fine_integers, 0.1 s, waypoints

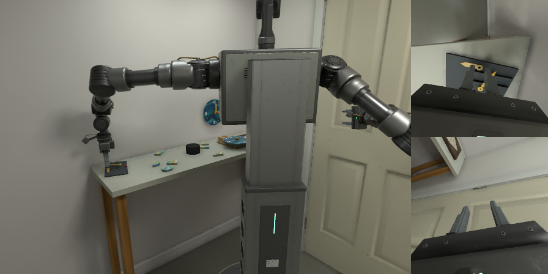R 311 -479 234, 97 16 -17, 17 3 99, 48. L 246 734 40, 0 0 -100, 95 31 0, 22. Base. Camera -994 248 504, 96 -1 -26, -1 -100 -2
31055,-47936,23393,12395,14676,12276,4772,24574,73392,4017,-18461,-25365,17,2248,0,0,0

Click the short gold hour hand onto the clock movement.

31052,-47943,23392,12395,14674,12277,4772,24632,73394,2573,-18470,-25357,4,2248,1,0,-1
